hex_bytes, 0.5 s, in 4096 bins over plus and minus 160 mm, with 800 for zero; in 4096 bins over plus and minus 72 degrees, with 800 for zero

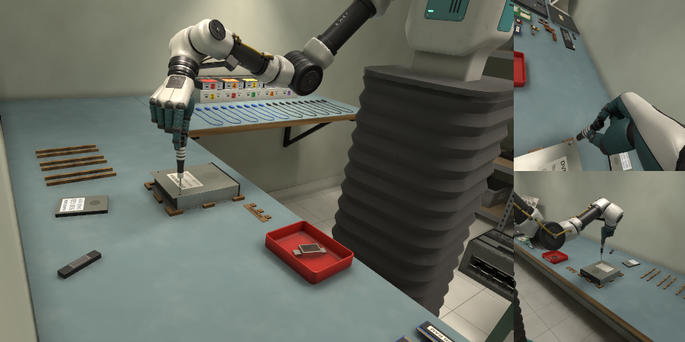R -140 264 732, 1 99 -14, -13 -14 -98, 2, tips 22 37 124, 18 63 126, 6 45 63, -10 43 56, -21 38 54. Base. Camera 1226, 4 40 92, 100 -9 0

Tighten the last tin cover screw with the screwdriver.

8007FF827800800800FFF800800800800800800800800800800800800800800800800800800
